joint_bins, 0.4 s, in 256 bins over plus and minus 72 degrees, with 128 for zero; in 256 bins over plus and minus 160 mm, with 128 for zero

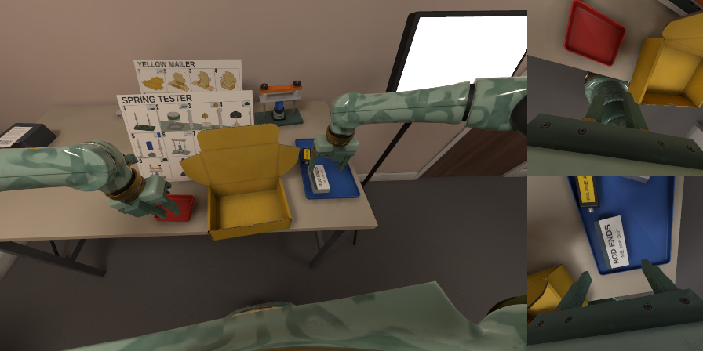R joints 99 45 -117 94 113 -78 75, 491 -268 110, -1 0 -100, -9 -100 0, 85. L joints 107 53 -125 121 104 -59 80, 394 200 130, 2 -24 -97, 1 -97 24, 30. Torso joints 357. Base. Head -9 53. Camera 132 -11 585, 60 -9 -80, -15 -99 0

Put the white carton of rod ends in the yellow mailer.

118 122 130 114 124 135 121 197 128 128 128 128 129 127 128 69 128 128 128 128 128 128
